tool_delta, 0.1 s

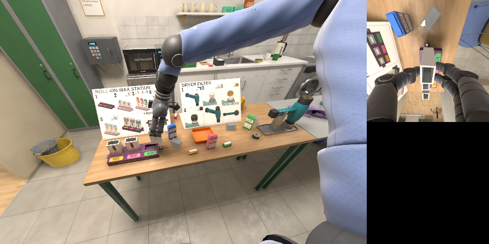R -139 405 440, -30 95 -5, 17 0 -98, 27, tips 0 -26 176, 15 23 178, -15 23 178. Base. Head -8 39. Camera 559, 0 63 78, 100 0 0

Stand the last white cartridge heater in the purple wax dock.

R475495525499499497485t500514495i500489496m500489497 B500500500
